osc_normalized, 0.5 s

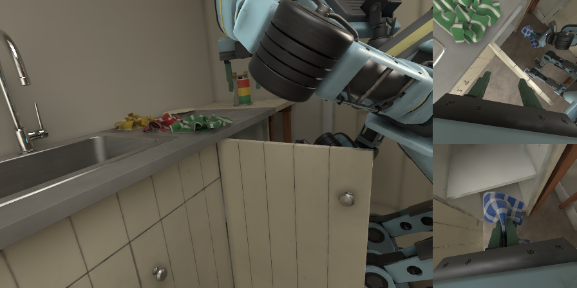R 430 -38 635, 66 0 -75, -1 -100 0, 8. L 449 288 1047, 14 -23 -96, -88 -47 -1, 61. Base. Camera 157 844 1064, 57 -78 -26, -82 -56 -12

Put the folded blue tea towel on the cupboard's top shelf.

[0.211, -0.018, -0.017, 0.000, 0.000, 0.000, 0.90, 0.000, 0.000, 0.000, 0.000, 0.000, 0.000, -0.11, 0.000, 0.000, 0.000]
